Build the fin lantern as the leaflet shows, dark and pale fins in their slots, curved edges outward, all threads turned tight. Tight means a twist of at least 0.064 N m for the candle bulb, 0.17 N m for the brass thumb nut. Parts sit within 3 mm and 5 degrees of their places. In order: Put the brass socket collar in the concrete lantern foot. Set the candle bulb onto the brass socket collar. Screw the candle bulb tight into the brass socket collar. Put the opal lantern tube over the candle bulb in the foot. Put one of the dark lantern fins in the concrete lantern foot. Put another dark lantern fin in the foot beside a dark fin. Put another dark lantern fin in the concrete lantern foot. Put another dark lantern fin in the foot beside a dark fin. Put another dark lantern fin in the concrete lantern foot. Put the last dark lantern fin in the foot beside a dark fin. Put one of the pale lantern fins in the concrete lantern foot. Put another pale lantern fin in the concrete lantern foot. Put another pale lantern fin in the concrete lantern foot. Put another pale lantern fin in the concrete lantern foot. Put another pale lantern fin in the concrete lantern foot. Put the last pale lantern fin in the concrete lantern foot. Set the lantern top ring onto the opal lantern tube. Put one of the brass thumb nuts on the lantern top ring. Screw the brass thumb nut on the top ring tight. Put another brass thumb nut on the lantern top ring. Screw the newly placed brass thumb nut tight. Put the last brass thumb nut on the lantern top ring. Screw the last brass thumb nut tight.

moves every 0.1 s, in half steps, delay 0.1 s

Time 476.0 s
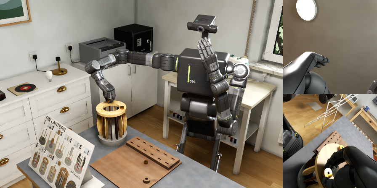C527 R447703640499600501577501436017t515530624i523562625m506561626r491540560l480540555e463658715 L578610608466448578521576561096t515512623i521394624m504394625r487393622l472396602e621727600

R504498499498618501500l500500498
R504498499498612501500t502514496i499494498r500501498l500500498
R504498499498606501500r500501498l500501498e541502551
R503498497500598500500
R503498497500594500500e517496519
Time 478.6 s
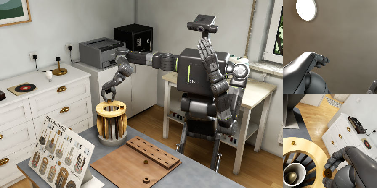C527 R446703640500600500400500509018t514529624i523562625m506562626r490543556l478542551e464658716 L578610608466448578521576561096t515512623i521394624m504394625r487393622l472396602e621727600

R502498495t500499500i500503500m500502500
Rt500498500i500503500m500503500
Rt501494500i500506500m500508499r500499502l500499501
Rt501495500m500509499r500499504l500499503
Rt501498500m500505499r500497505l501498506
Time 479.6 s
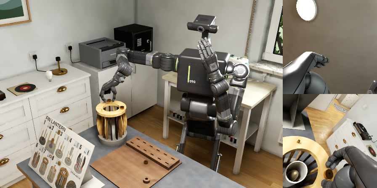C527 R446703639500600501400500491032t515523624i523570625m506570625r490540564l478540557e465658718 L578610608466448578521576561096t515512623i521394624m504394625r487393622l472396602e621727600

R504498501500390500500l500500502
R502496499498396501500r500500501e550474565 Le498498507
R502498499498406501500e538456544
R501496497498412501500l501500501 Le499500498
R501496496498414501500
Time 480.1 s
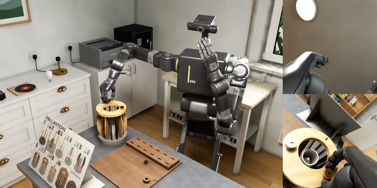C527 R447703640500600502443501418032t515523624i523570625m506570625r490540566l478540559e476654735 L578610608466448578521577561096t515512623i521394624m504394625r487393622l472396602e621728600

R499494496497414499500
R499500498497412499500
R499498498497406499500e472524469
R501498497500400500500
R503496497500390500500
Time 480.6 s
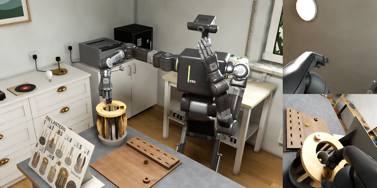C527 R447703640500600500518500402032t515523624i523570625m506570625r490540566l479539560e474654733 L578610608466448578521576561096t515512623i521394624m504394625r487393622l472396602e621727600

R503498497500380500500
R501498497500376500500
R501498497500376500500
R502498499502388499500
R502500499503408501500t500503500i500498500m500498500
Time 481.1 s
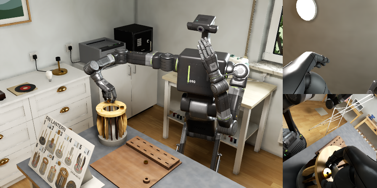C527 R447703639500600499596499473032t515523624i523570625m506570625r490540566l479539560e461658707 L578610608466448578521576561096t515512623i521394624m504394625r487393622l472396602e621727600

R502500499503444501500t500505500i500495500m500495500
Rt500505500
R501498502t500505500i500495500m500495500
Rt500505500i500495500m500495500
Rt500504500i500495500m500495500
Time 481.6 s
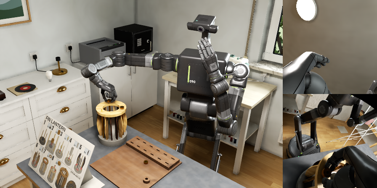C527 R446703639500600500600500498020t515529625i524564626m506564625r490540566l479539560e459658701 L578610608466448578521576561096t515512623i521394624m504394625r487393622l472396602e621727600

Rt500499500i500500499m500495500
Rt500502499i500498499m500499499
Rt501508498i499496499m500498499l500500499
Rt501513497i499493499m500496498r500500497l500500497
R502498499500502500500
R504498499500528500500t501510497r500500497
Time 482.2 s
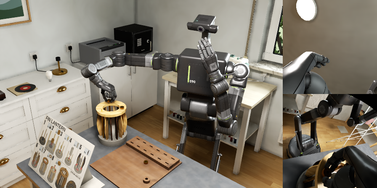C527 R446703639500600500600500497016t515531624i524564626m506561625r490540564l479540558e459658701 L578610608466448578521576561096t515512623i521394624m504394625r487393622l472396602e621727600

R504498501500560500500r500500497l501501498
R504498501501592502500l501501498
R504498501499612503500t502512497r500500497l501501498
R504498501498622501500t503513497i499494498m500496498r500500497l500500498e548496602 Le496500501
R504498499498624501500t504515496i499494498m500495498l500500498
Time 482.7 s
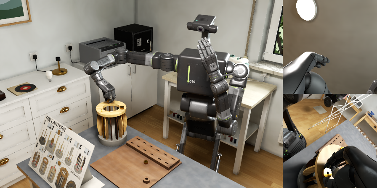C527 R446703639499600501582501443016t513530624i524562625m506561625r491540561l479541555e463657715 L578610608466448578521576561096t515512623i521394624m504394625r487393622l472396602e621727600

R503498497498618501500i499493498r500501497l500500498
R506498498498608501500t505516495i499494498l500500498
R505498496498600501500l500501498
R505498496498592501500r499501499e528484533
R504496494498586501500 Le501500497
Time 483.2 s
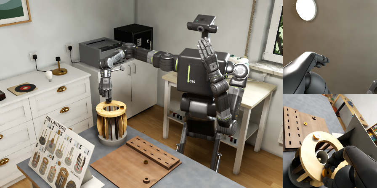C527 R446703640500600501497501400016t513531624i524562625m506561625r491541557l479541552e475653734 L578610608466448578521576561096t515512623i521394624m504394625r487393622l472396602e620727601

R506496494498586501500
R506498494500588500500t505515496r500502499
R504498492501588502500e480502477
R504498492501594502500
R503498490501602502500
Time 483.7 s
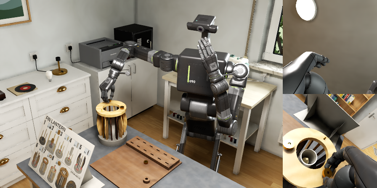C527 R446703640500600500424501436016t513531624i524562625m506561625r490543556l478542551e474652733 L578610608466448578521577561096t515512623i521394624m504394625r487393622l472396602e621727600

R503498490501606502500
R501496491501598502500
R501496491501574502500t504508498i499496499m500496498
R501496491501538502500t500501500i500499500m500499500
Rt500499500i500501500m500501500
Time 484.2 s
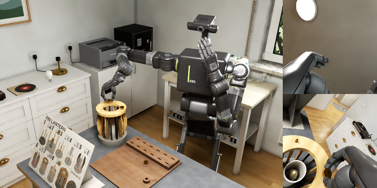C527 R447703640500600500400500504016t513531624i524562625m506561625r490543556l478542551e465655718 L578610608466448578521576561096t515512623i521394624m504394625r487393622l472396602e621727600

Rt501499500i500502500m500501500
Rt502498500i500503500m500502500
R501498496502500499500t502498500i500503500m500502500
Rt502494500i500506500m500507499r500499502l500499502
R501498497m500508499r500498506l500498505
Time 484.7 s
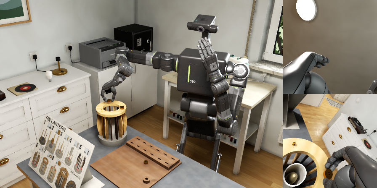C527 R447703639500600500400500509023t513527624i524565625m506565626r490543556l478542551e464656715 L578610608466448578521576561096t515512623i521394624m504394625r487393622l472396602e621727600

Rt501497500m500505500r500498504l500499504
Rr500497504l500499502
R502498499500486500500m500499500r500498504l500500502
R502498499500456500500t501500500
R503498501500424500500e541488575
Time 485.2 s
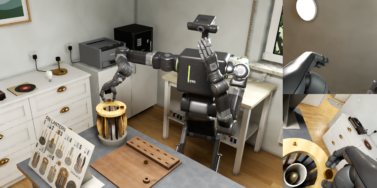C527 R446703639500600500400500506032t514523624i524570625m506571625r490539562l478540555e464656716 L578610608466448578521576561096t515512623i521394624m504394625r487393622l472396602e621727600

R504498501500400500500r500500502l500500502
R504498501498390501500r500501501e560472583
R503498501498400501500r500501501e551454563
R502496499498412501500r500501501l501499502e537444534
R501496497498418501500l501500501
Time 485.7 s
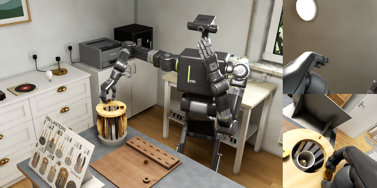C527 R447703639500600501426501433032t515523624i524570625m506571625r490540565l478540558e475650733 L578610608466448578521576561096t515512623i521394624m504394625r487393622l472396602e621727600

R499496496498420501500l501500501
R499496498497422499500
R499498498499422498500
R502498499500412500500
R501498497500404500500
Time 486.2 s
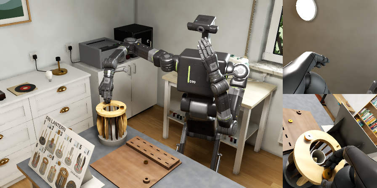C527 R447703640500600501494501400032t515523624i524570625m506571625r490540566l479539559e475648733 L578610608466448578521577561096t515512623i521394624m504394625r487393622l472396602e621727600

R501498497500394500500
R501500497500384500500
R501498497500376500500
R501498497500374500500
R501498497502382499500
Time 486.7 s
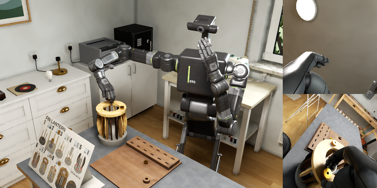C527 R446703640500600500572500431032t515523624i524570625m506571625r490540566l479539559e466655719 L578610608466448578521576561096t515512623i521394624m504394625r487393622l472396602e621727600

R501500497503400501500
R502498499503430501500t500505500i500495500m500495500e480510441
R503498501503464501500
Rt500505500i500495500
Rt500505500i500495500m500495500
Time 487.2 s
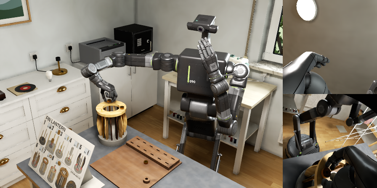C527 R446703639500600499600500498025t515526624i524567625m506567625r490540566l479539559e459659702 L578610608466447578521576561096t515512623i521394624m504394625r487393622l472396602e621727601

Rt500504500i500495500m500495500
Rt500504500i500495500
Rt500499500i500500499m500495500
Rt500506498i499496499m500498499
Rt501512497i499494498m500497498r500500497l500500498
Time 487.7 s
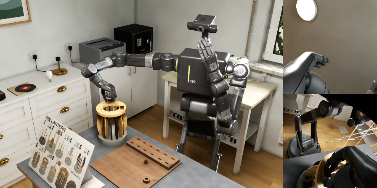C527 R446703639500600500600500498019t515529625i524564626m506562626r490540566l479539559e459659701 L578610608466448578521576561096t515512623i521394624m504394625r487393622l472396602e621727601

Rt501514496i499493498m500496497
R502498499500518500500t501511497i499494498m500496498l501500497
R504498499500548500500r500500497
R504498501500580500500l501500498
R504498501500606500500r500500497l500500498e531480589
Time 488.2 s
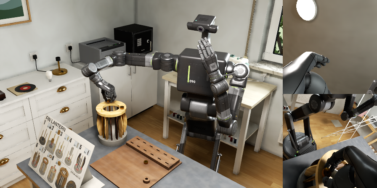C527 R446703639500600500595500469017t514530624i524563625m507561625r490540562l479540556e461657708 L578610608466448578521576561096t515512623i521394624m504394625r487393622l472396602e621727601

R504498499500620500500
R504498499498624501500t503513497i499494499r500500497l500500498e551480599
R504498499498620501500t504514496i499493498m499495498l500501498
R505498496498612501500t504515496r500501497l500501498
R505498496498602501500l500501498
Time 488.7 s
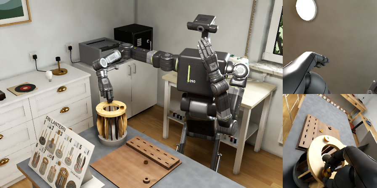C527 R446703640500600501530501405016t514530624i524562625m506561624r491540559l479540553e470653727 L578610608466448578521577561096t515512623i521394624m504394625r487393622l472396602e621727601

R505498496498592501500
R504496494498584501500r499501499l500501499e526450521
R504498494500578500500
R504498494501576502500
R504498494501578502500r500501499e492496490
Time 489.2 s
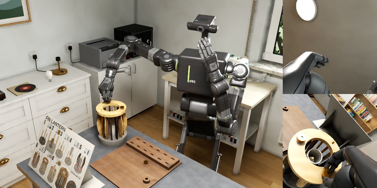C527 R446703640501600500456501410016t513530624i524562625m506561624r490542557l478542551e478643735 L578610608466448578521576561096t515512623i521394624m504394625r487393622l472396602e621727600

R504498492501578502500
R504498492500588500500
R502498493500602500500t506515496r500501499
R501498491501604502500
R501498491501596502500
